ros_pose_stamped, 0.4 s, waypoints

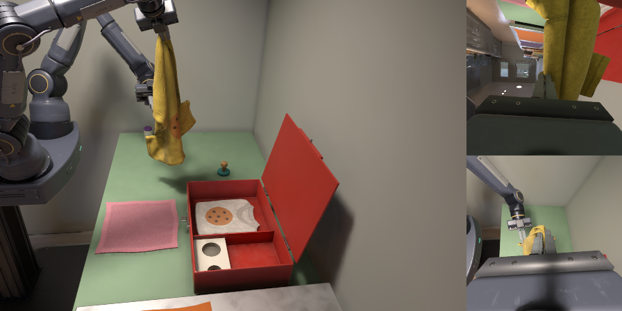R 514 -46 595, 23 69 -69, 96 -4 28, 3. L 472 -8 334, 17 -94 -30, 98 18 0, 2. Base. Camera 529 -1135 815, 18 84 -51, 98 -16 7
right_pose: {position: {x: 0.5142, y: -0.0456, z: 0.5952}, orientation: {x: -0.625, y: -0.673, z: -0.359, w: 0.163}}
right_gripper: {position: 0.0030}
left_pose: {position: {x: 0.4717, y: -0.0085, z: 0.3336}, orientation: {x: 0.518, y: 0.620, z: -0.379, w: 0.452}}
left_gripper: {position: 0.0024}
base: {forward: 0.0000, left: 0.0000, turn_left: 0.000}

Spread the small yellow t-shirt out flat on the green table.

right_pose: {position: {x: 0.5105, y: -0.0559, z: 0.5873}, orientation: {x: -0.639, y: -0.678, z: -0.324, w: 0.163}}
right_gripper: {position: 0.0052}
left_pose: {position: {x: 0.4749, y: 0.0436, z: 0.3537}, orientation: {x: 0.565, y: 0.650, z: -0.330, w: 0.387}}
left_gripper: {position: 0.0030}
base: {forward: -0.0004, left: -0.0001, turn_left: 0.000}
